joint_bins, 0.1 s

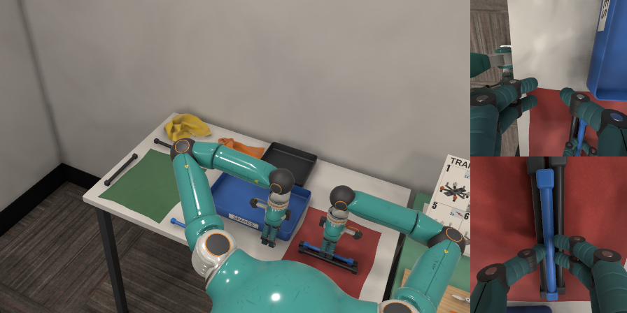R joints 115 45 -65 116 94 -98 -83, 408 -19 36, -1 0 -100, -100 0 1, 6, tips 0 -11 145, 12 12 146, -12 13 146. L joints 126 75 -66 140 -67 91 93, 332 146 95, 1 0 -100, 100 -3 1, 26, tips 0 22 146, 12 -21 147, -12 -21 146. Torso joints 322. Base. Camera -567 -84 1163, 71 29 -64, 42 -91 5

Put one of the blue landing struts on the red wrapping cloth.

128 128 128 128 128 128 128 0 128 123 130 128 131 130 128 131 129 128 128 128 128 128 128 128 52 128 128 128 128 128 128 128 128 128 128 128 128 128
